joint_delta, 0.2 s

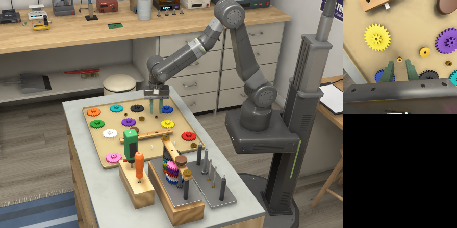R joints -10 35 89 0 57 -79, 518 17 43, 0 0 -100, 100 -2 0, 28. Torso joints 393. Base. Camera 676 1633 1084, -12 -83 -55, -99 12 3

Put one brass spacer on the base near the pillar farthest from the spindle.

R499513508500480501500 B500500500
